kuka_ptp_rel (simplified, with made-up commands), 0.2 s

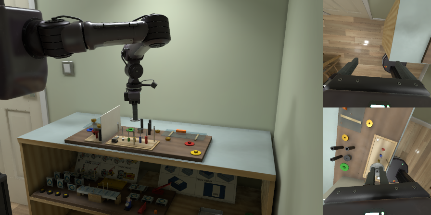R joints 102 64 -117 109 -73 0 21, 431 -313 144, 0 0 -100, -92 -39 0, 12. L joints 141 57 -147 92 -78 25 115, 481 420 290, 0 0 -100, 0 -100 0, 110. Torso joints 838. Base. Camera -648 -799 497, 92 31 -25, 32 -95 0

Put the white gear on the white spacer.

R: PTP_REL {A1 -2.16, A2 -4.30, A3 1.30, A4 2.34, A5 0.57, A6 -1.54, A7 8.34}
R: GRIP(0.0)
L: PTP_REL {A1 0.08, A2 -0.02, A3 0.02, A4 0.05, A5 -0.08, A6 0.02, A7 0.03}
